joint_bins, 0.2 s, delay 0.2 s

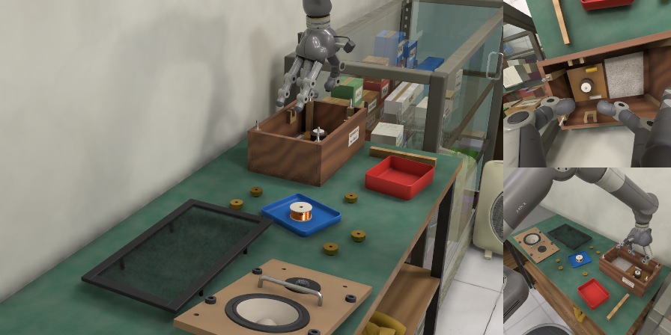R joints 29 50 -7 77 -18 63 -109, 595 -383 169, -6 -8 -99, 51 86 -10, 35, tips 0 -32 158, 30 125 157, 0 27 160, -30 125 157. Torso joints 843. Base. Camera 378 1218 683, 22 -88 -41, -97 -24 -1

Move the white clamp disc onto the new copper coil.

129 133 129 127 127 123 124 53 128 128 128 128 129 128 128 128 128 128 128 128 128 128 128 128
